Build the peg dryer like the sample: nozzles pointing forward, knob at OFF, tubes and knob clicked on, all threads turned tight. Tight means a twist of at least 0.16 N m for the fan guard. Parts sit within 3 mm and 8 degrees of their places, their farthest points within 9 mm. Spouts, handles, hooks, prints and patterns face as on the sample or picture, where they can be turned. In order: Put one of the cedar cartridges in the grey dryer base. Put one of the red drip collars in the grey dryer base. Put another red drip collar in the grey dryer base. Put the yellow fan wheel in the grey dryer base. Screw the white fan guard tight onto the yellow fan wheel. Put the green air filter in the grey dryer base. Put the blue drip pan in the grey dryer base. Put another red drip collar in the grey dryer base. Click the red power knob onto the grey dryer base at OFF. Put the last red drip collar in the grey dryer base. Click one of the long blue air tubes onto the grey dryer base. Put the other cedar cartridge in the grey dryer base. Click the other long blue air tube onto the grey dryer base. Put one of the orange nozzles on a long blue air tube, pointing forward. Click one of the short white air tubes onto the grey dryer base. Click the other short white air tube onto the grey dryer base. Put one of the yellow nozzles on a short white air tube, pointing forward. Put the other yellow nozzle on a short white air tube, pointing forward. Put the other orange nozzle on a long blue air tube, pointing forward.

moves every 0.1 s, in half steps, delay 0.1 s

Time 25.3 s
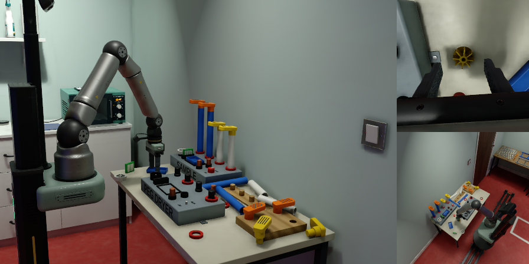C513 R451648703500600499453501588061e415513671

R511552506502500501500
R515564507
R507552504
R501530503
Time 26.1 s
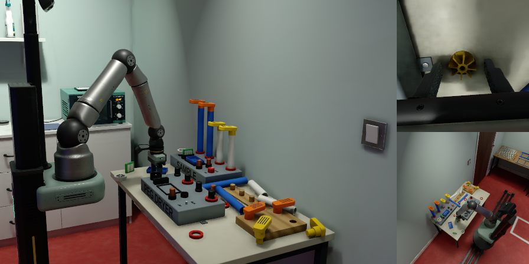C513 R453660704500600500453500588061e422521677

hold
hold
hold
R500498500500500500496
hold
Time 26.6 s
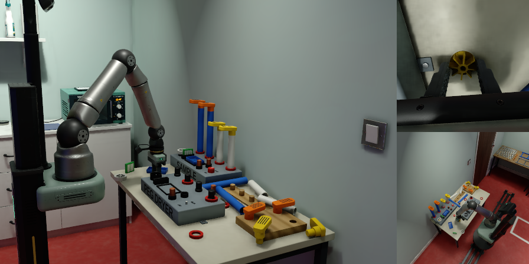C513 R453661704500600500453500588039e422521677

hold
hold
R501466498500498500500
R499428496500494500500
R500406487500492500500
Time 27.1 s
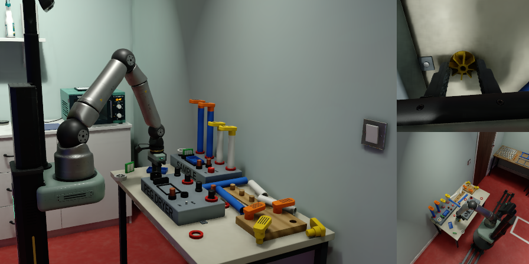C513 R453658704500600500452500588039e421519675

R503404478500490500500
R505410458500488500500
R504426434497488501500
R508456414497488501500
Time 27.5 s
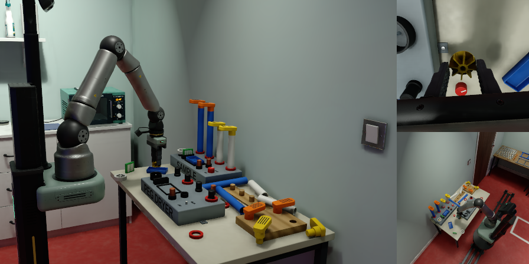C513 R454637698500600501446500584039e413506662

R510486402500488500500
R509512406500490500500
R506524422498490499500
R503518457
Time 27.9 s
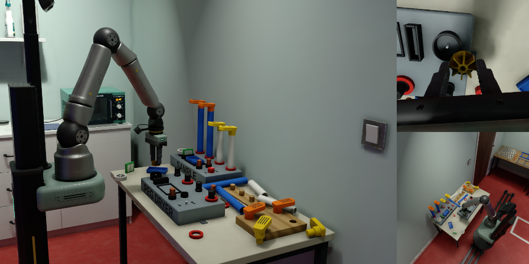C513 R455633679500600500439500579039e412500649

R500506485
hold
hold
R501516503
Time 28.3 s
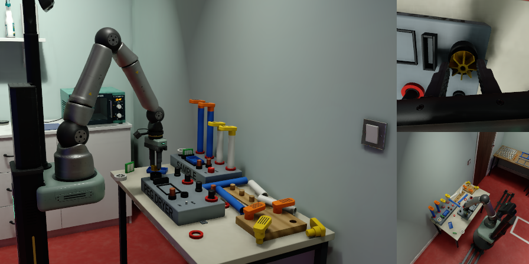C513 R456635673500600499436501577039e413500648

R501530503
R502534501
R500528500
R500518500
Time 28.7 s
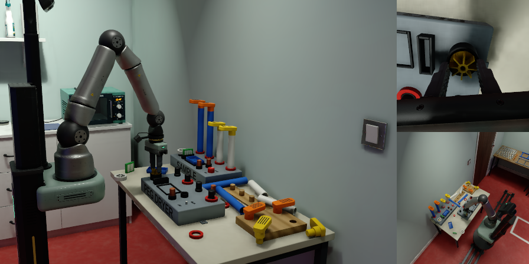C513 R456640673500600499437501577039e417503651

hold
hold
R500500500500500500511
hold
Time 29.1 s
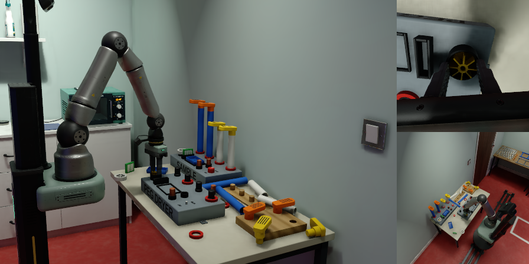C513 R456642673500600500437500577039e418504652

hold
hold
hold
hold
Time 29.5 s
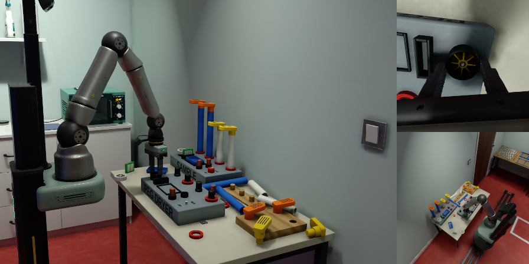C513 R456642673500600500437500577050e418504652

R486474512500490500500
R467454525500480500529
R443464543500472500500
R424492560499466502500
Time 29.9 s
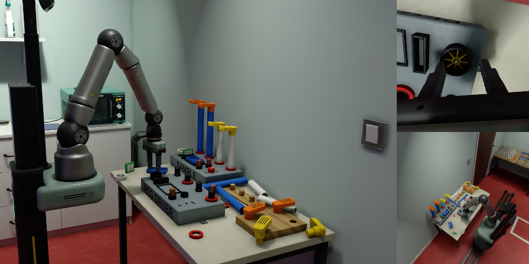C513 R452637676500600500431500572062e413501649

R416508568499464502500
R414516565500462500500e470506537
R414520565500462500500
R414524565500462500500
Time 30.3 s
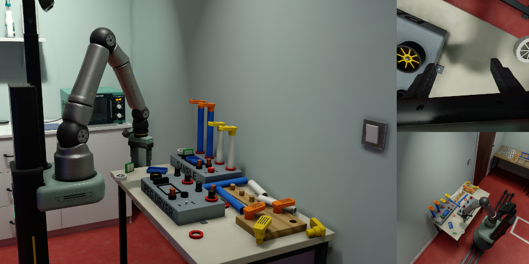C513 R435637690500600499414500551079e406501654

R417526564502462501500
R419530563502464501500
R428540555499466502500
R442546545499468502500
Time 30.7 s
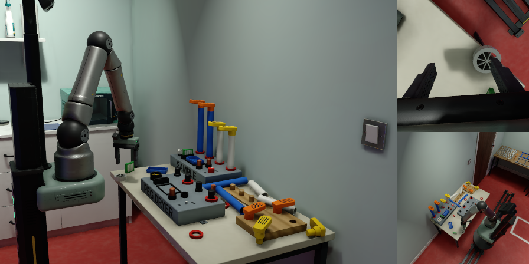C513 R417643704500600500403500525079e401504664

R469530526502480501500
R489510507
hold
hold
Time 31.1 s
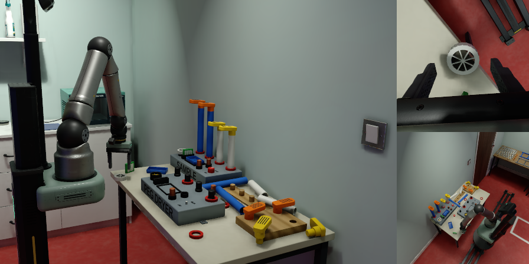C513 R409649710500600500400500510079e399509672

R501534509
R503564516
R504564514
R501540503
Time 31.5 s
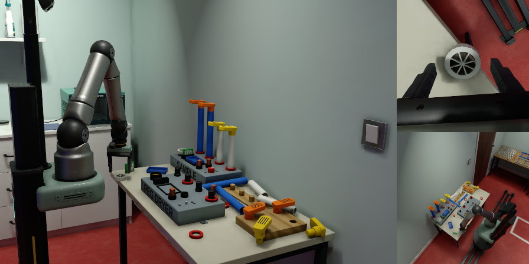C513 R409657711500600500400500510079e401514678

R501520498
R500506500
hold
R500500500500500500475
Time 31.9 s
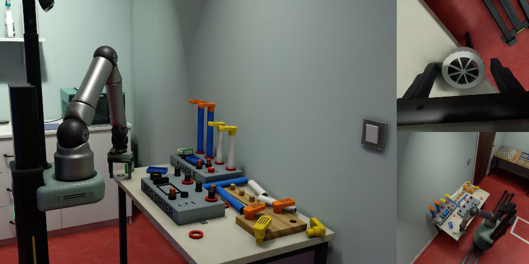C513 R409662712500600500400500510079e402518683

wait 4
R500500500500500500495
hold
hold
R501468498500492500500
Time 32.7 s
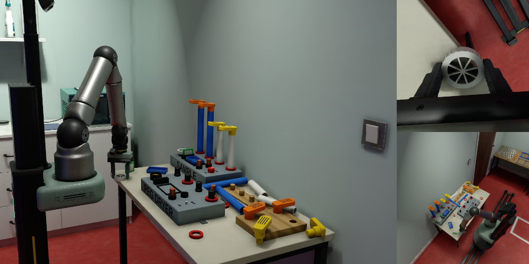C513 R409662712500600500400500510058e402518683

R504438495500482500500
R514426488500474500500
R527432481500468500500
R537442470500466500500
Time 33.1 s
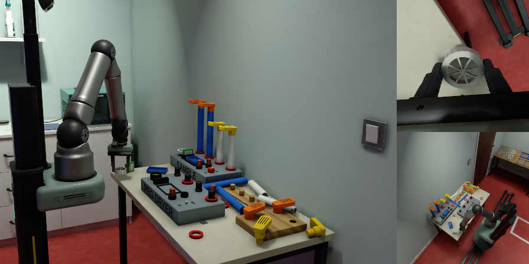C513 R411652711500600500400500498058e402511674

R546452462500464500500
R551462457498464499500
R554470454498466499500
R557478453500466500500
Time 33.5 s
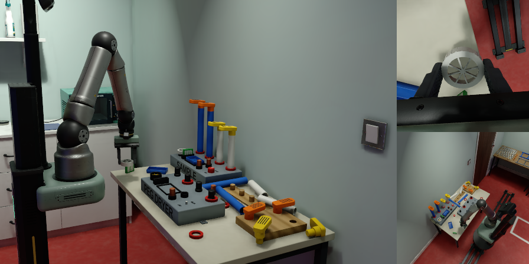C513 R420640703500600500404500471058e407503659

R559482452500464500500
R559484452500464500500
R559488452500464500500
R560490450500464500500
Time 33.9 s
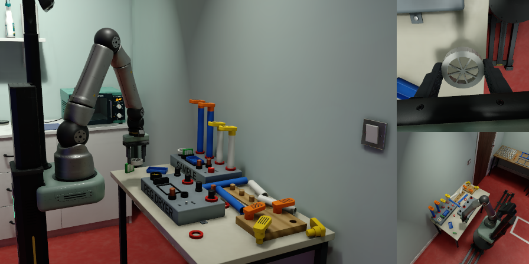C513 R433636692500600500416500446058e412500649

R560490450498466499500
R560492450498466499500
R559498452500464500500
R556510455500464500500
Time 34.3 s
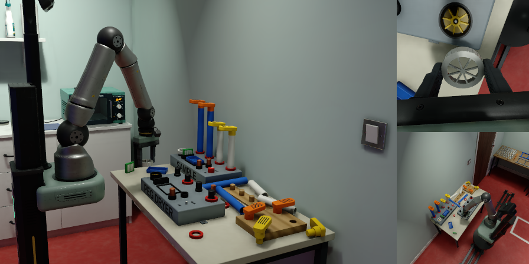C513 R446634681500600500433500426058e417500641

R547520463500468500500e530512491
R528514477501480498500e518508497
R509504492
hold
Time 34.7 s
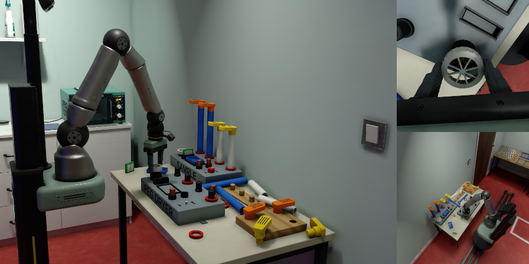C513 R456637673500600500451500413058e423502637

hold
R498516499
R498530499
R499532502
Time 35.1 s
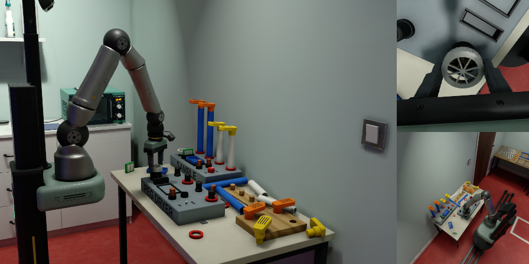C513 R456639673500600500451500413058e426503639

R499526502
R500516500
R497506501499500502500
hold
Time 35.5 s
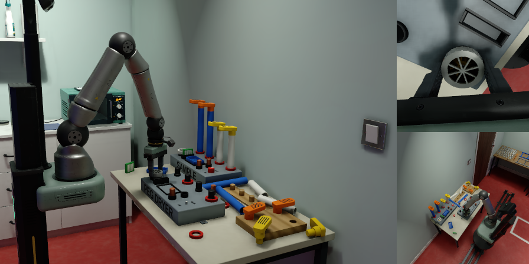C513 R456643673500600500451500413058e428504641

hold
R498504499500544500500
R498504499500590500500
R498504499500608500500
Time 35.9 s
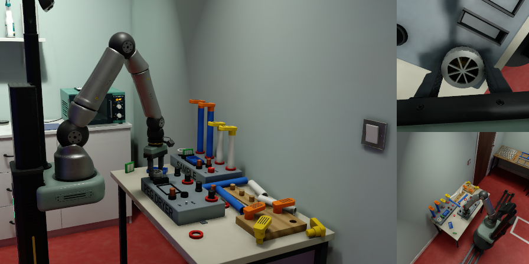C513 R456643673501600500440500420058e427504642

R497504501500610500500
R497504501500610500500
R497504501500610500500
R498504499500608500500
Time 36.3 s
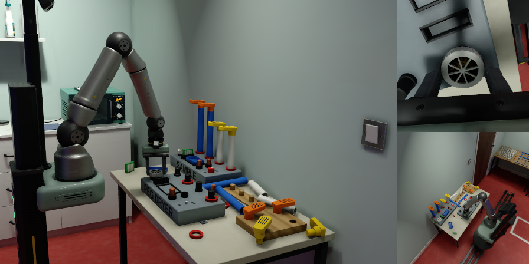C513 R456643673500600499400500499058e422504648

R498504499500608500500
R497504501500610500500
R497504501500610500500e477506535
R497504501500610500500
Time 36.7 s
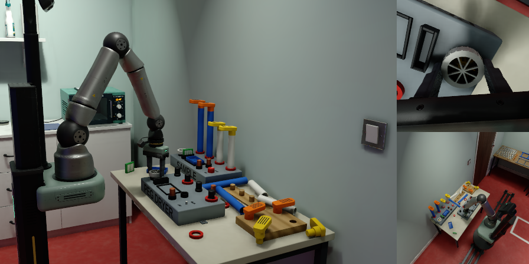C513 R456643673500600499424500564058e419504652

R497504501501608498500
R497504501501608498500
R497504501500610500500
R497504501500610500500
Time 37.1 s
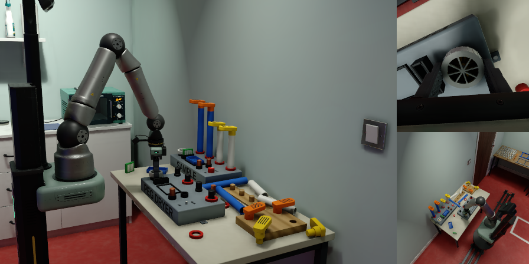C513 R456643673500600500494500600058e414505659

R497504501500610500500
R497504501500610500500
R497504501500610500500
R497504501500608500500
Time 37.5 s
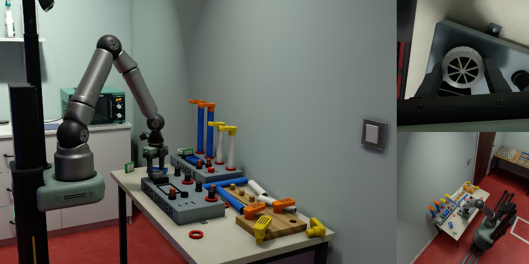C513 R456644673500600500569500572058e410507665

R497504501500608500500
R497504501500610500500e472522543
R497504501500610500500
R497504501500608500500
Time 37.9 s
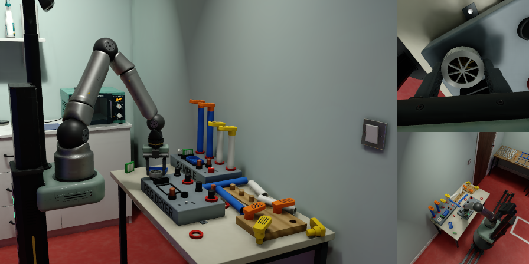C513 R456644673500600500600500498058e404511673

R497504501500608500500
R497504501498610499500
R497504501498610499500
R497504501500610500500
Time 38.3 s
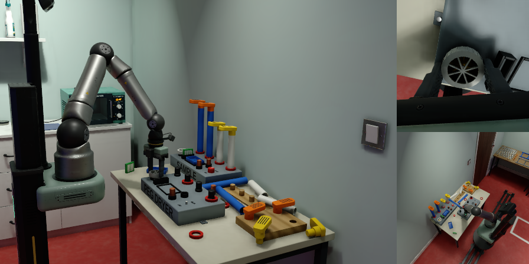C513 R456644673500600500567500426058e398516681

R497504501500602500500e471534539
R499504502498564499500
hold
hold
